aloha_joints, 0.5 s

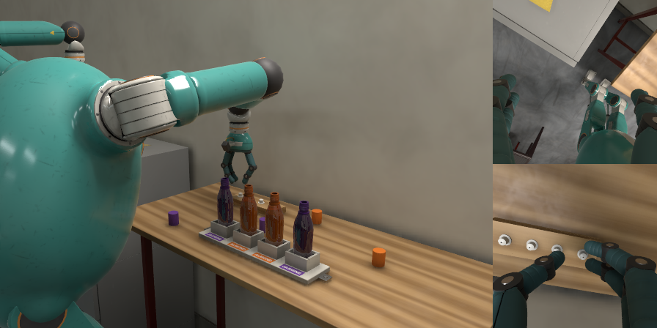R joints 117 32 -99 74 106 -70 -42, 548 -4 91, 0 0 -100, -26 97 0, 22, tips 0 -20 146, 12 19 147, -12 19 147. L joints 95 137 -61 131 -58 92 -39, 258 430 297, -1 0 -100, 49 -87 -1, 126, tips 0 75 145, 12 -74 147, -12 -74 147. Torso joints 423. Base. Camera -402 -961 501, 69 67 -26, 70 -72 0
[1.660, 2.389, -1.056, 2.290, -1.020, 1.602, -0.675, 1.00, 0.000, 0.075, 0.145, 0.012, -0.074, 0.147, -0.012, -0.074, 0.147, 2.039, 0.550, -1.732, 1.283, 1.846, -1.227, -0.741, 0.18, 0.000, -0.020, 0.146, 0.012, 0.019, 0.147, -0.012, 0.019, 0.147, 0.423, 0.000, 0.000, 0.000]

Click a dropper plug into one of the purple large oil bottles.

[1.659, 2.388, -1.059, 2.290, -1.021, 1.599, -0.676, 1.00, 0.000, 0.075, 0.145, 0.012, -0.074, 0.147, -0.012, -0.074, 0.147, 1.987, 0.435, -1.722, 1.077, 1.838, -1.235, -0.900, 0.18, 0.000, -0.020, 0.146, 0.012, 0.020, 0.147, -0.012, 0.019, 0.147, 0.424, 0.000, 0.000, 0.000]
